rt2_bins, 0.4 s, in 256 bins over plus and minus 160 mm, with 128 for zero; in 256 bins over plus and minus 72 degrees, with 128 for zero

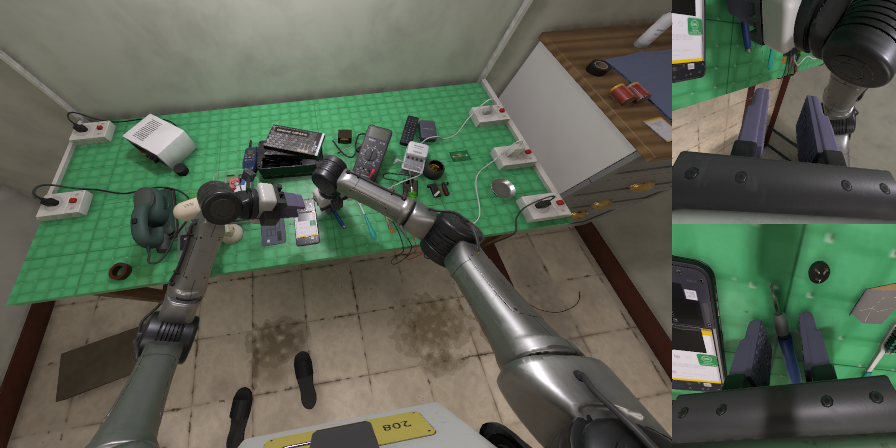R 565 -47 15, -1 -1 -100, 36 -93 0, 28. L 498 52 169, 14 -81 -58, 10 -57 82, 28. Camera 218 -9 666, 40 -6 -92, -15 -99 0

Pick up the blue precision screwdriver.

0 128 128 127 128 128 128 187 128 128 128 128 128 128 179
